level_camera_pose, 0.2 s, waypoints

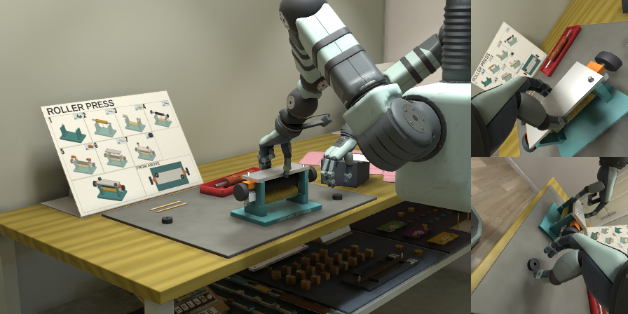R 262 437 1656, -1 100 0, -85 -1 -52, 36, tips 12 15 104, 20 63 105, 6 64 106, -9 34 55. L 93 377 1540, 1 100 1, 66 0 -75, 51, tips 12 -8 104, 20 -71 105, 5 -71 105, -8 -36 46. Base. Camera 493, 0 22 98, 100 2 0
R566609664499600500415499448036t500500500i500500500m500500500r500500500 L523594635501600501566500425051t500500500i500500500m500500500r500500500 B500500500

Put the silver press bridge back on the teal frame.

R566609664499600500414499448036r500500498 L523594635501600501566500425036t501494499i500504500m500503499r500501501
